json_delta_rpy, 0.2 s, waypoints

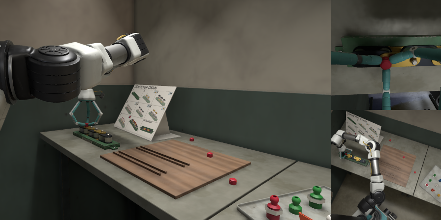R 633 -299 36, -7 2 -100, -99 15 7, 15, tips 0 -14 166, 12 6 167, -12 8 167. Base. Camera -530 -242 285, 92 -37 -13, -37 -93 2

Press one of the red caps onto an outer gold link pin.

{"arm": {"position": {"x": -0.2, "y": -0.8, "z": 1.4}, "rotation": {"roll": 0.0, "pitch": -0.1, "yaw": 0.0}, "grip": 0.01, "thumb": {"thumb_x": 0.0, "thumb_y": 3.1, "thumb_z": -1.1}, "index": {"index_x": -4.5, "index_y": -1.4, "index_z": -2.0}, "middle": {"middle_x": 3.5, "middle_y": -3.5, "middle_z": -2.5}}, "base": {"forward": 0.2, "left": -0.2, "turn_left": 0.0}}
